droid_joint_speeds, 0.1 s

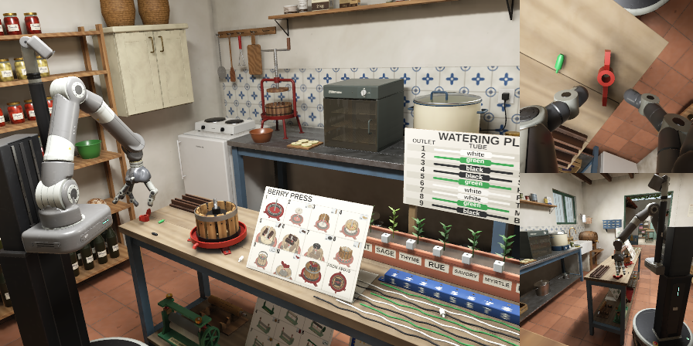R joints -94 22 -14 119 -4 46 -118, 125 455 96, 0 0 -100, -100 -1 0, 47, tips 0 -37 175, 30 125 157, 0 34 178, -30 124 157. Torso joints 718. Base. Camera 1148 -1281 799, -24 92 -30, 97 23 -8

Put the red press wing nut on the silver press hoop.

[0.12, 0.22, 0.11, 0.07, 0.17, -0.35, 0.02, 0.69, 0.000, 0.000, 0.000, 0.000, 0.000, 0.000, 0.000, 0.000, 0.000, 0.000, 0.000, 0.000, 0.001, 0.000, 0.000, 0.00]
